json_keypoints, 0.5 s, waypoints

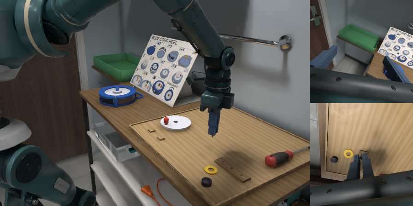R 141 -642 108, 0 -1 -100, 98 -22 0, 8. L 450 265 418, 87 -31 -38, -34 -94 -1, 110. Base. Camera -541 -697 459, 88 30 -38, 32 -95 0
{"right": {"points": [140.4, -641.0, 228.3, 127.2, -638.7, 108.3, 154.3, -644.8, 108.4]}, "left": {"points": [345.8, 302.8, 462.7, 428.0, 204.1, 416.8, 472.8, 326.1, 418.5]}, "base": [0.0, 0.0, 0.000]}

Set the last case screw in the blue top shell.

{"right": {"points": [249.7, -480.1, 229.4, 242.1, -483.8, 109.3, 260.9, -475.8, 109.6]}, "left": {"points": [345.9, 302.7, 462.5, 428.1, 203.9, 416.5, 472.9, 325.9, 418.2]}, "base": [-0.1, 0.0, 0.000]}
